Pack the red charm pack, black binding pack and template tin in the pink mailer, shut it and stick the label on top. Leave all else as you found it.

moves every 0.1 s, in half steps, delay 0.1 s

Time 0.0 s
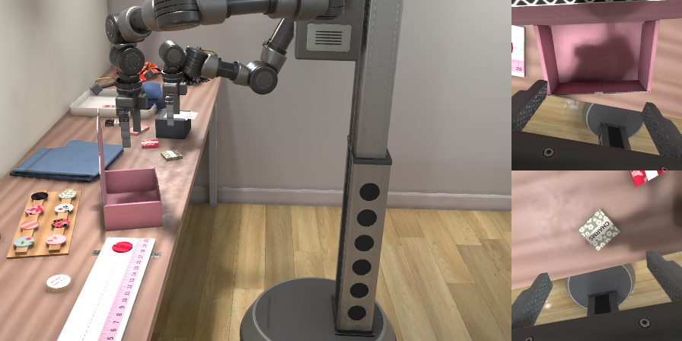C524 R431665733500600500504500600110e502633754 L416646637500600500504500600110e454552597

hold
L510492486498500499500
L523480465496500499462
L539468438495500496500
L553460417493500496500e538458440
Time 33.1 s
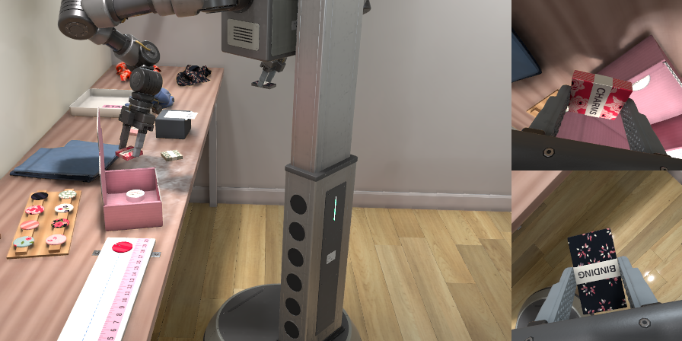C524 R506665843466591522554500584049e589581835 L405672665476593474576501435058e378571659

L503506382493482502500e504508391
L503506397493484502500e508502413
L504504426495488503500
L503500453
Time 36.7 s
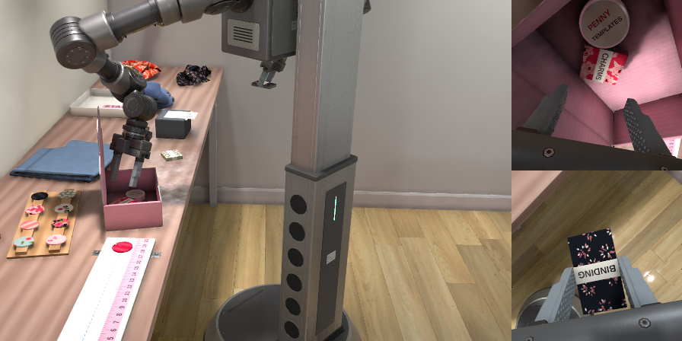C524 R506665843466591522554500584049e589581835 L406678643478592467584501446063e383579635

L508464609501500498497e475464661
L515470623e487466675
L519472624500500500497e504460674
L521474623e517464652
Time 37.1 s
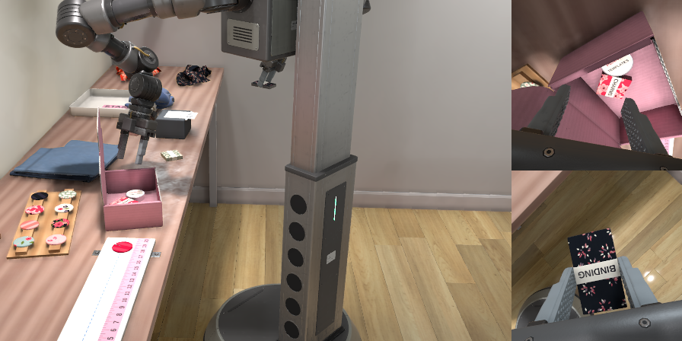C524 R506665843466591522554500584049e589581835 L408671666479592468584500446057e380572667

L518474620500500500497e527458639
L510474609498498501500e530456619
L500476594498500501497e525460586
L497482568e517476549
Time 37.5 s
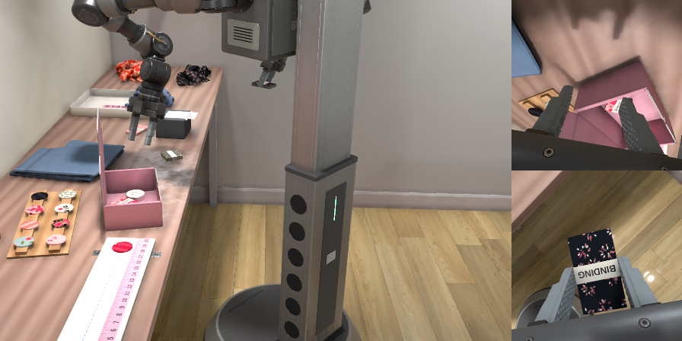C524 R506665843466591522554500584049e589581835 L411666688478592466585501447051e385563692

L496488543500500500497e509484526
L495494517
L497498503500500500497
hold
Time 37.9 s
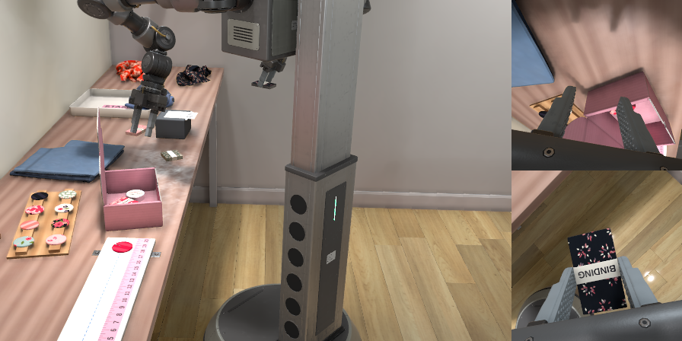C524 R506665843466591522554500584049e589581835 L410664694478591466585500447045e386561695

L500502500500500500497
hold
L500500500500500500497 B499500500
B496500501
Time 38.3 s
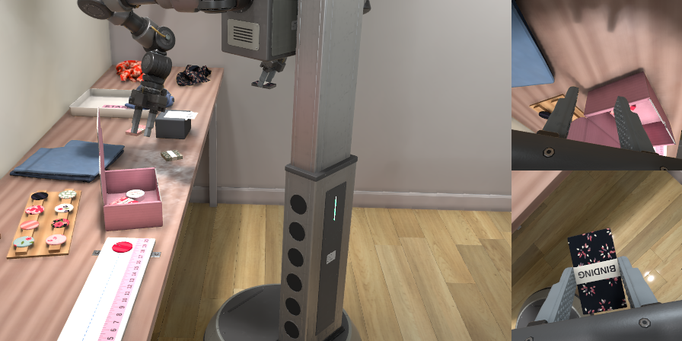C524 R506665843466591522554500584049e589581835 L410665694478591466585500447039e386561695

L501498498500500500497 B489500502
B481500506
L505498497502500501497 B474500512
B467499518
